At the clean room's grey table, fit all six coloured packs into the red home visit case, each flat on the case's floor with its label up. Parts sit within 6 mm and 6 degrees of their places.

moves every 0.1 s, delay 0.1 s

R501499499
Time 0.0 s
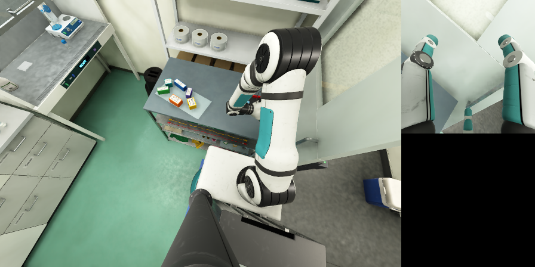C569 R606661344598518501495533406158t500410647i585472647m553573647r447573647l415472647e548552314

B501503500
B503512500
B506524500
B509535500
B511544500
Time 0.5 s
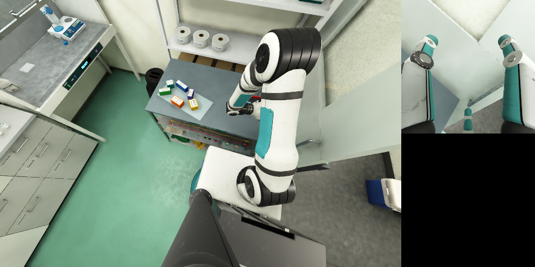C569 R606661345598518501495533406158t500410647i585472647m553573647r447573647l415472647e547552315

B513552499
B515558499
B516561500
B516562500
B515560500
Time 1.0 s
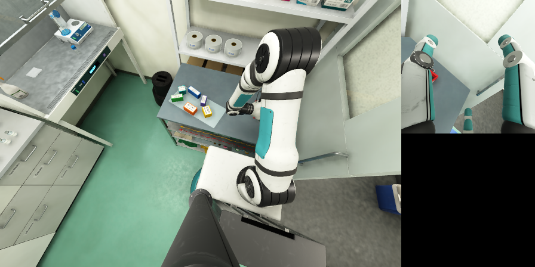C569 R606661345598518501495532406158t500410647i585472647m553573647r447573647l415472647e548552314

B514557500
R502499497 B513552500
B512544499
B509535499
B506524500
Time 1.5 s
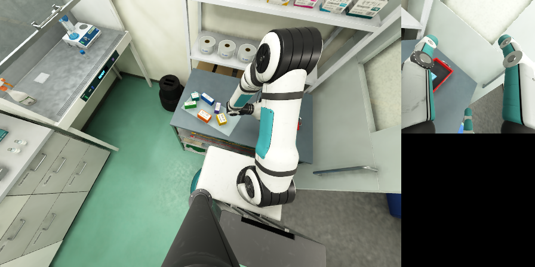C569 R607661344598518501495532406158t500410647i585472647m553573647r447573647l415472647e550552313

B503512500
hold
hold
hold
hold
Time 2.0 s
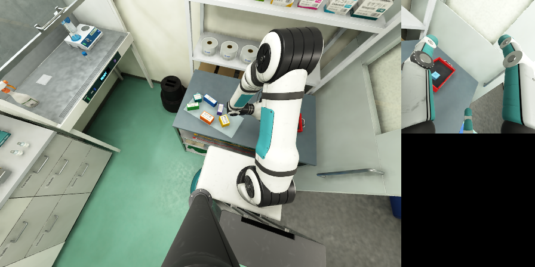C569 R607661344598518501495533406158t500410647i585472647m553573647r447573647l415472647e548552315

hold
hold
hold
hold
Ri502500499l498500499
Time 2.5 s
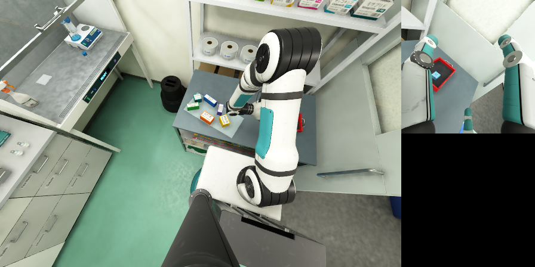C569 R606661344598518501495532406158t500410647i585472647m553573647r447573647l415472647e548552314

Ri509497496l491497496
Ri513496493l487496493
Ri517494490l483494490
Ri513496492l487496492
Ri512496491l488496491
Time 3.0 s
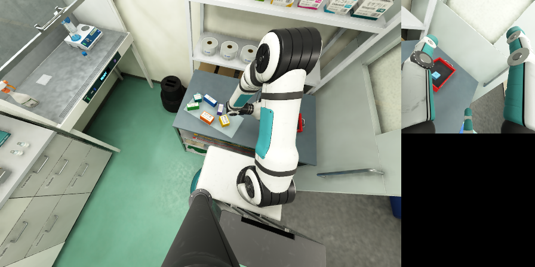C569 R606661344598518501495532406158t500410647i602467638m553573647r447573647l398467638e548552314

Ri510497491l490497491
Ri508497493
Rl495498496
R499501499500501501500t500503500m498497500r502497500
R498503501500502502500t500507500m496494500r504494500
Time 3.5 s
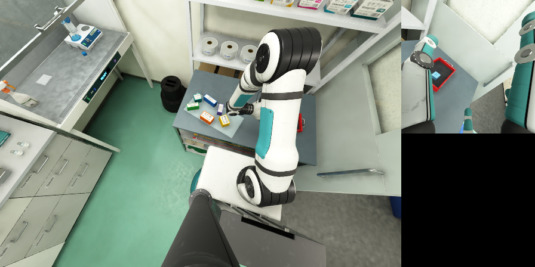C569 R606661344598519500494532406158t500411647i613463629m552572647r448572647l387463628e548552314

R495507504500505504500t500510500m494492500r506492500
R491512506500508507500t500511500m494492500r506492500
R484517510501510511500t500509500m494492500r506492500
R478521514501512514500t500507500m494492500r506492500
R473524518501512517500t500505500m494491500r506491500
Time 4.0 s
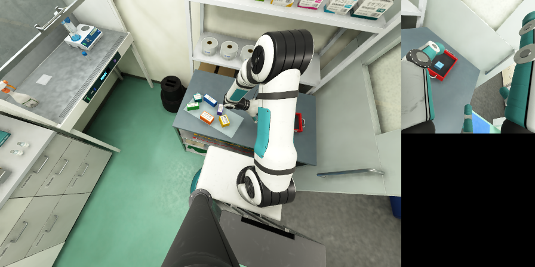C569 R599670349593534485474530408131t500426647i613463629m543560647r457560647l387463629e546556317

R470524521502511518500t500505500m494491500r506491500
R468523523503510518500t500506500m494491500r506491500
R466521523504508518500t500507500m493491500r507491500
R466520524504507518500t500508500m493491500r507491500
R466518525504506517500t500508500m493491500r507491500
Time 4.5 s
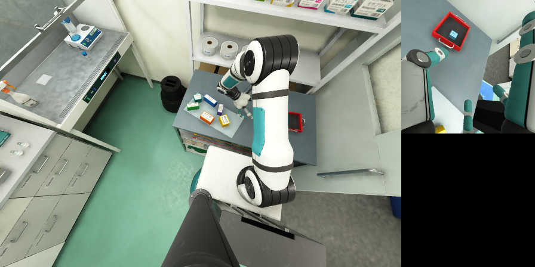C569 R580684362573563473450522416103t500435647i613463629m534546647r466546647l387463629e544561321

R465516526504504517500t500508500m493491500r507491500
R465514526505503516500t500508500m493491500r507491500
R465513526506503516500t500508500m493490500r507490500
R465511528506503516500t500509500m496494500r504494500
R465510528506502515500t500510500m497495500r503495500
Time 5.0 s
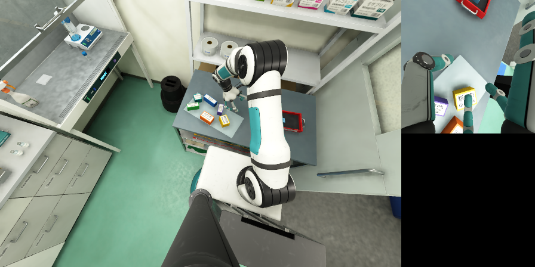C569 R559692378549584476439513422074t500448647i613463629m524533647r476533647l387463629e542566324

R465509528506502515500t500511500m498497500r502497500
R464507529506502515500t500511500
R465506529507501514500t500505499i499501501m496495499r504495499
R465506529508500514500t500513495i495502504m492489495r508489495l503501502
R465506529508500514500t500503500i500501500m500500499r500500499l500501500
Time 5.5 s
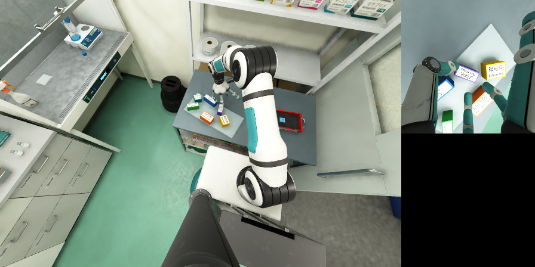C569 R538697395524596486435505424053t500462646i611464630m520527646r480527646l388463630e539572327

R466508529508501514500i501499499m502503501r498503501l499500499
R467510529508501513500i503499498
R472513525507500511500
R478517518506500509500
R486518511504500506500
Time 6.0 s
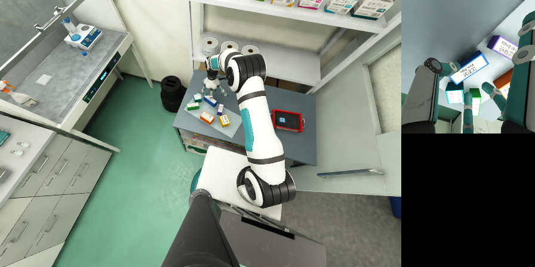C569 R521705410503600498434501425057t500463647i613463629m521530647r479530647l387463629e537582330

R495515504502500503500
R500509499
hold
hold
R500499499
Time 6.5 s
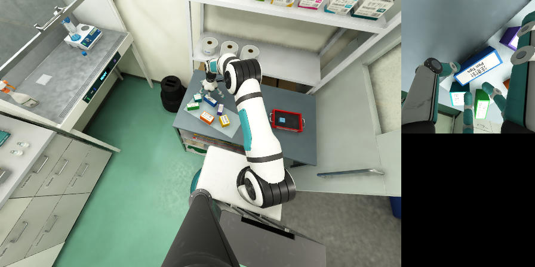C569 R519709412500600500434500425057t500463647i613463629m521530647r479530647l387463629e537585332

hold
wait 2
R501498498
R502497497
hold
hold
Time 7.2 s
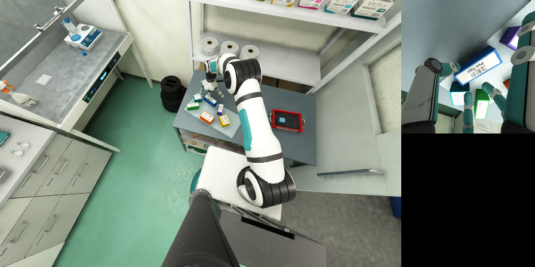C569 R519709411500600500434500425057t500463647i613463629m521530647r479530647l387463629e537585331

hold
R505506491498501498500t500504500m498497500r502497500
R509513485497501497500t500506500m497496500r503496500
R507516488498501498500m497496500r503496500
R503514494t500506500m497496500r503496500
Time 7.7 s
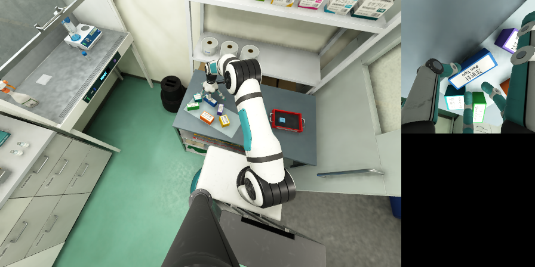C569 R522713408503600497433500426050t500468647i613463629m520527647r480527647l387463629e537586332

R501513497t500506500m497496500r503496500
R501511498t500506500m497496500r503496500
R501506499t500506500m497496500r501498500
Rt500502499m499499499
Rt500502498i498501502m498497498r501497498l504501503
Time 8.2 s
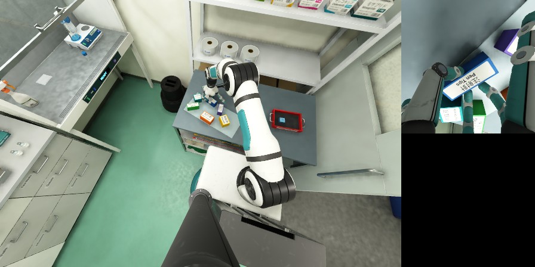C569 R522718407503600497433500426040t500474647i613463629m517524647r483524647l387463629e537590333

Ri497501503l506502505
Rt500502499i496501503r501497499l506502505
Ri497501503
Rl503501503
Ri496501503m499498500l503501502
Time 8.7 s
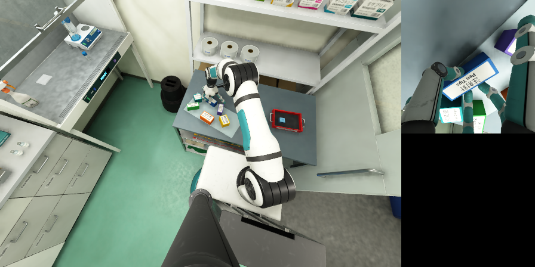C569 R522719407503600497433500426039t500474646i609465633m516523646r484523646l393465634e537590333

Ri499500501
hold
R501499498i499500501l500500501
R501489498i499500500
R501476499
R502459499i501500499m499498499l499499499
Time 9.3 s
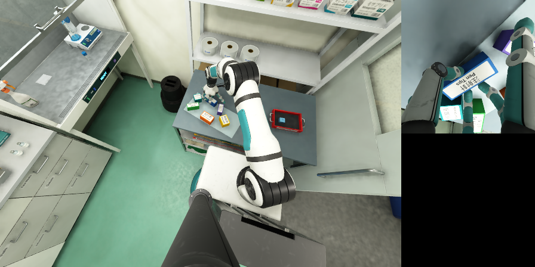C569 R522714407503600497433500426039t500474647i605466636m517523647r483523646l395466636e537586332

R508451496l497499498
R528461493500503500500
R548477490500507500500
R558490488499513500500
R559496487499519500500l501500500
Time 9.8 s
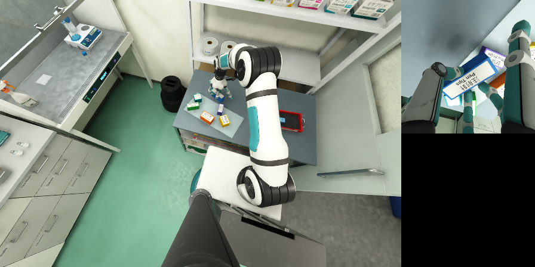C569 R540698403503600496425500434039t500474647i604466637m516523647r483523646l393465634e547570327

R559499487500525500500
R560499487500529499500l502501501
R560499487500531499500l502501502
R560499487500531500500
R560499486500531500500
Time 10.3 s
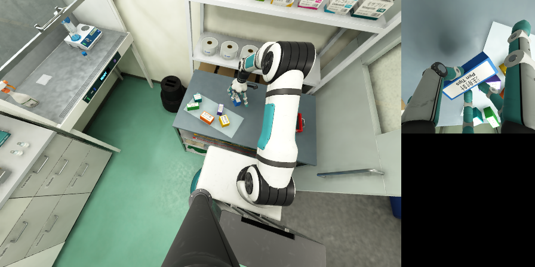C569 R572698397500600495402499482039t500474647i605466636m516523647r483523646l395466636e564566324

R559498487500531500500
R559499487500531500500
R560499487500531499500
R560499487500531499500
R559499487500531500500
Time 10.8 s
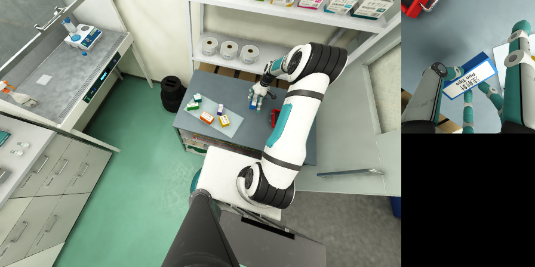C569 R605698390498600496409499542039t500474647i605466636m516523647r483523646l396466637e581567321

R559499486500531500500
R559499487500531499500
R559499487500531499500
R559499487500531500500
R559499487500531500500
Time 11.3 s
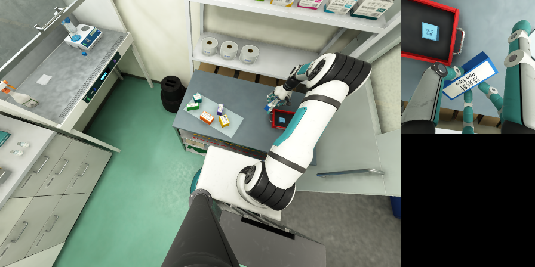C569 R637698383496600498449499586039t500474647i605466636m516523647r483523646l396466637e597572316

R559499487500531499500
R559500487500531499500
R558502487500530499500
R554508488500527500500
R547515489500522500500
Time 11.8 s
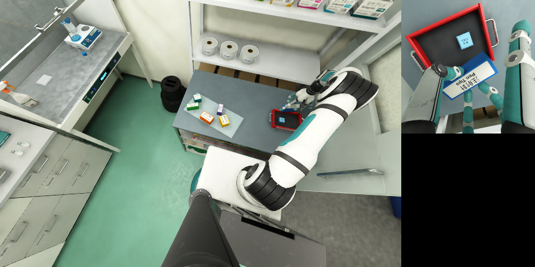C569 R669700377495600500504500600039t500474647i605466636m516523647r483523646l396466637e612586312

R530520493500516499500
R514519496500510499500
R503511499501504499500
R500502499501501499500
hold
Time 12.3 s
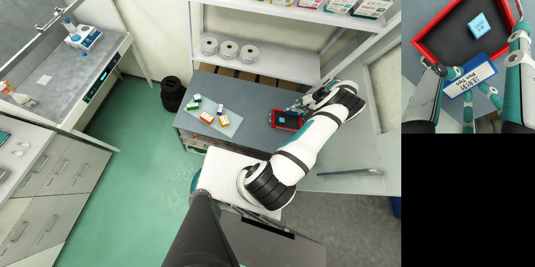C569 R678708375496600501521500598039t500474647i605466636m516523647r483523646l396466637e616596311

hold
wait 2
R498499500
R497499500
hold
hold
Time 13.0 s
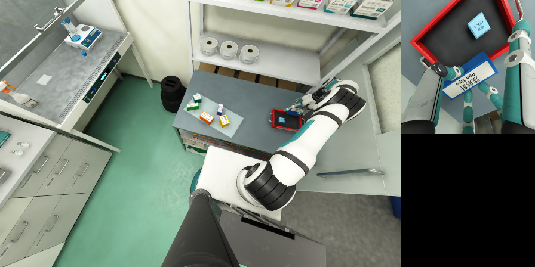C569 R677708375496600501521500598039t500474647i605466636m516523647r483523646l396466637e616596311

hold
R498505497500500499500
R497510496500501499500
R497511497500501499500
R497509497
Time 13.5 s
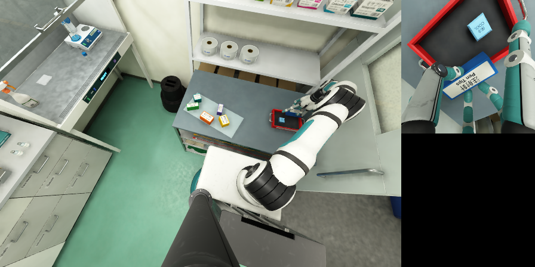C569 R677711374497600501522500598039t500474647i605466636m516523647r483523646l396466637e616597311

R498507498
R500506500
R500506500
R500507499
hold
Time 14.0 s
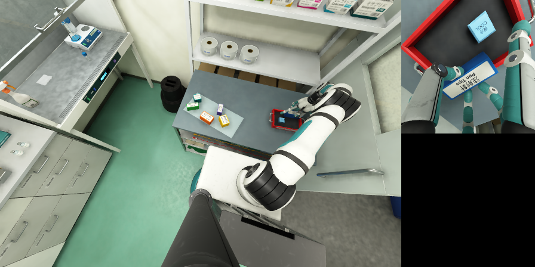C569 R677716374497600501522500598039t500474647i605466636m516523647r483523646l396466637e617600311

hold
Rm500497499r500498499
hold
R499499499t500502499i502499498m500498499
R499501499t500501500i501500499m499500500r500499500
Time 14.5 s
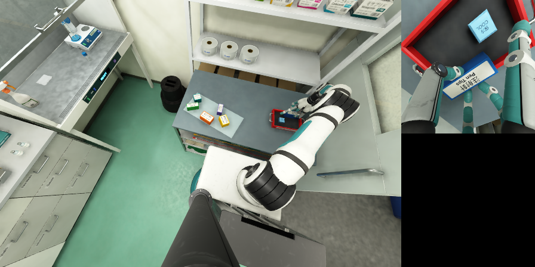C569 R677716374497600501522499598039t500474647i604466637m517523646r483523646l396466637e617600311

R499502499t500499500i501500500m500501500r500501500
hold
Rt500499500m501501500r499501500
Rt500499500i501500499m501501500r499501500
Rt500497500m502503500r498503500
Rt500494500i502499499m503504500r497504500l497499498
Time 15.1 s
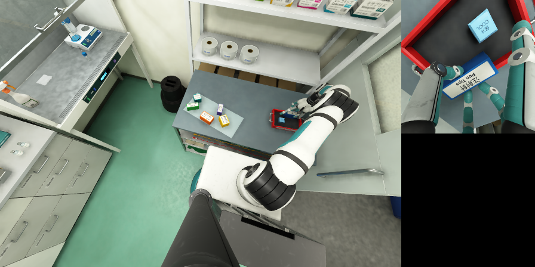C569 R677717374497600501522499598043t500472647i604466636m517524647r482525646l396466637e617601311

R499493500t500497500i505498496m502502500r498502500l495498496
R499481500t500495500i506498495m503503500r497503500l494498495
R492472501t500493500i505498495m504505500r496505500l495498495
R478471503500499500500t500490500i504499496m506508500r494508500l496499496
R462477507500497500500t500489500i503499497m507509500r494509500l497499497
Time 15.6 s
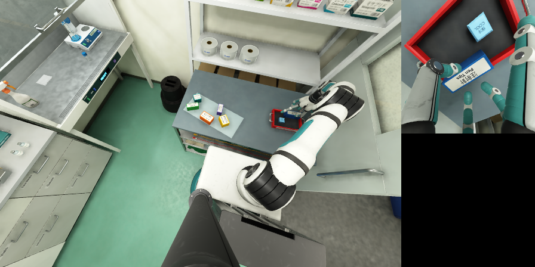C569 R674709374497600501522499598058t500463647i610464632m522530647r478530646l390464632e614591311

R449486510500494500500t500491500m506508500r495508500
R441494512500490500500m503505500r497504500
R438498512500486500500l496499496
R438499512499482500500
R439499512499480500500
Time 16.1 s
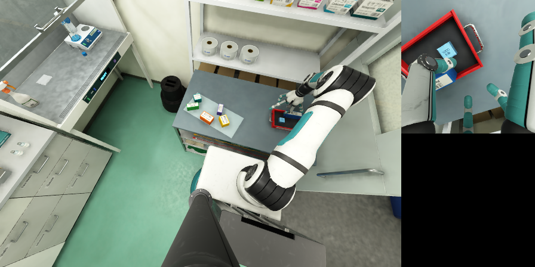C569 R645704381498600501503499600078t500453647i613464629m528538647r472538647l390464631e600575316

R439499512500479500500
R439499511500478500500
R439499511500478501500
R439499512500478501500
R439499512500478500500
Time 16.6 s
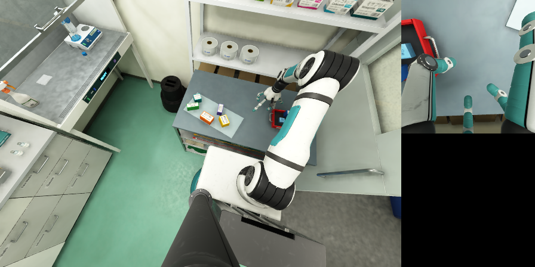C569 R612704388498600499463500593078t500453647i613464629m528539647r472538647l389464631e583569322

R439499512500478500500
R440499511501479500500
R440499511501479500500
R440499512500478501500
R440499512500478501500
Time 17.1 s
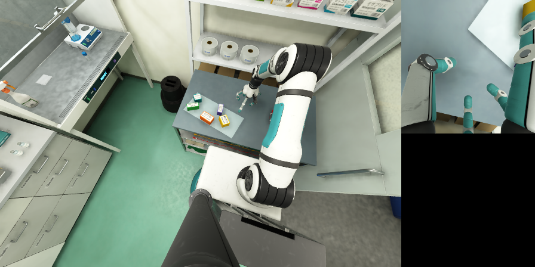C569 R578704395500600499428500569078t500453647i613464629m528539647r472538647l389464631e565568326

R440499511500478500500
R440499511501478500500
R440499512501479501500
R440499511500479501500
R440499511500478500500
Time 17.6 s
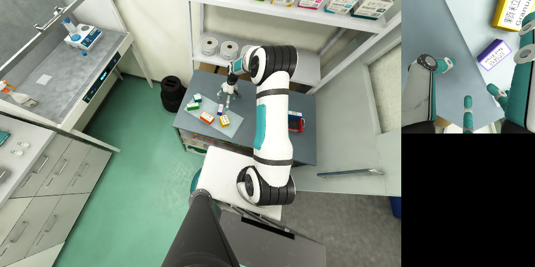C569 R544704402500600499406500534078t500453647i613464629m528539647r472538647l389464631e548573328

R440499511501478500500
R440499512501479501500
R440501511500479501500
R443506510500480500500
R450512509501483500500
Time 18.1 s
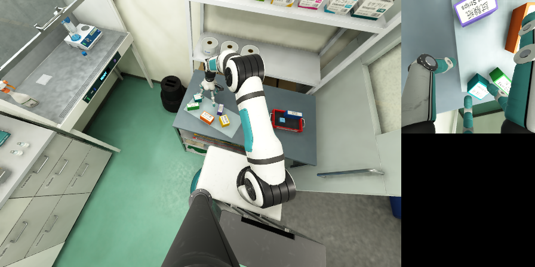C569 R511705409501600499400501493079t500453647i613464629m528539647r472538647l389464631e531585330

R462517507501487501500
R479519504501492501500
R492516501501496501500
R498507499
hold
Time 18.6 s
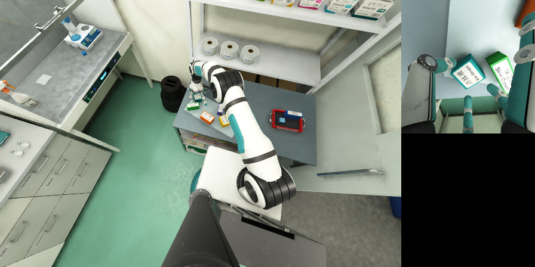C569 R497714413500600500403500475079t500453647i613464629m528539647r472538647l389464631e526596331

hold
hold
hold
R502498498
R503498498
hold
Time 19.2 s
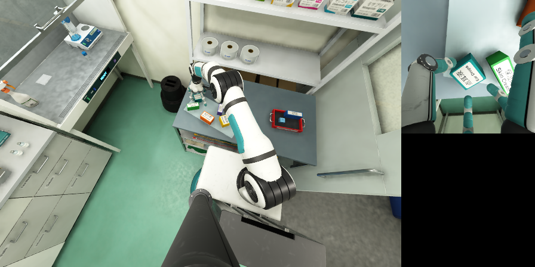C569 R497714412500600500403500475079t500453647i613464629m528539647r472538647l389464631e526596331

hold
hold
R500506498500499500500t500504500m498497500r502498500l498499498
R499512498t500506500m497496500r503496500
R499514498500499500500m497496500
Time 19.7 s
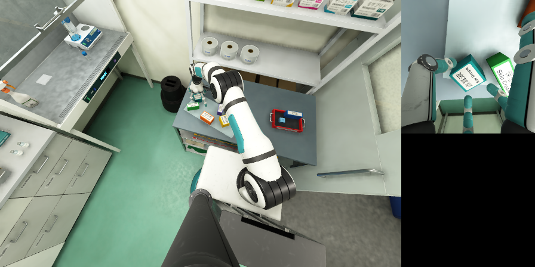C569 R497717412500600500403500475074t500456647i613464629m526537647r474536647l389464631e526598332

R500511498t500506500m497496500r503496500
R501506498t500506500m497496500r503496500
Rt500506500m497496500r503496500
Rt500506500m497496500r503496500
Rt500501500m500499500r500499500
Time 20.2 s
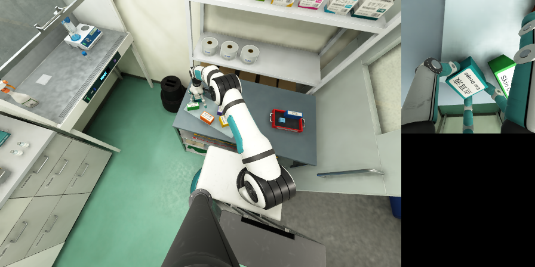C569 R497720412500600500403500474061t500463647i613464629m523532647r477532647l389464631e526601332

Rt500503498i498501502m499498499r501498499l499500499
Rt500503498i495501504l501500501
Rt500505498i494502505m498497499r502497499l502501501
Rt500505499i495502505l502501501
hold
Ri497501502l504501503
R500496499t500504499i500500499l503501503
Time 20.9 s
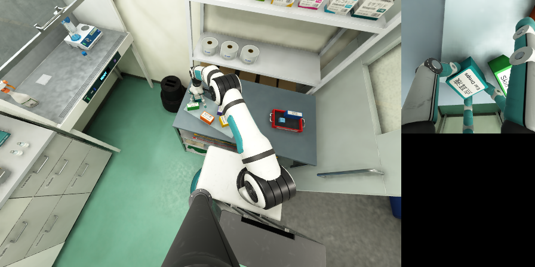C569 R497720412500600500403500474060t500464647i607466635m523532647r477532646l392465633e526601332

R500487499
R502475498i499500501l502501502
R508462496
R518456494
R535465490500501500500
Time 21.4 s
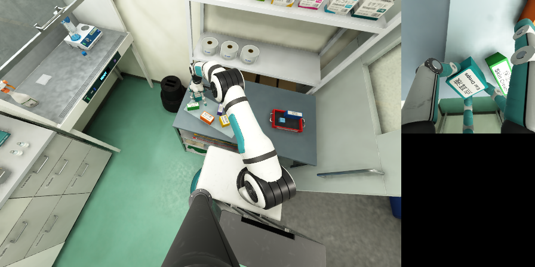C569 R499708411500600500403500474060t500464647i605466636m523532647r477532646l396466636e528587329

R550480485500502500500
R557491482499503500500
R558496482499504500500
R558499482500504500500
R557499482500505500500
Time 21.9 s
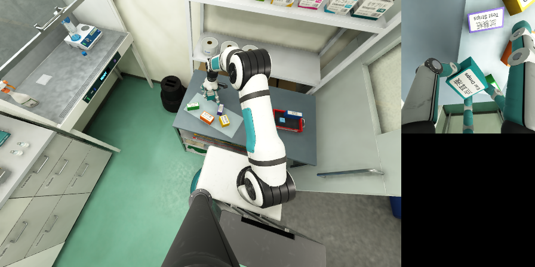C569 R526701403500600500402500479060t500464647i604466637m523532647r477532646l396467636e543570326

R558499482500505499500
R558499483500505499500
R558499483500505500500
R558498482499505500500
R558499482499505499500
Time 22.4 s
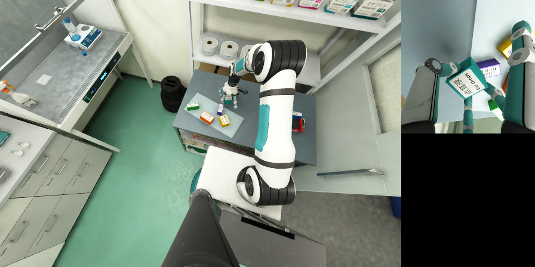C569 R558701394499600500401499489060t500464647i604466637m523532647r477532646l396467636e559563323

R557499483500505499500
R557499483500505500500
R558499482500505500500
R558498482500505499500
R558498482500505499500
